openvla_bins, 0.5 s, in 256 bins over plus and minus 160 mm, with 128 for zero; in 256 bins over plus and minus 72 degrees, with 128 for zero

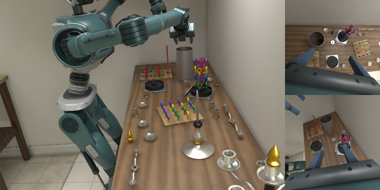R 198 -258 1273, 23 30 93, 97 0 -24, 60. L 138 -399 1484, 49 84 25, -29 42 -86, 110. Base. Camera 1439, -10 -91 -41

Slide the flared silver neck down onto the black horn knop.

128 128 128 128 128 128 139 128 128 128 128 128 128 255 127 133 129
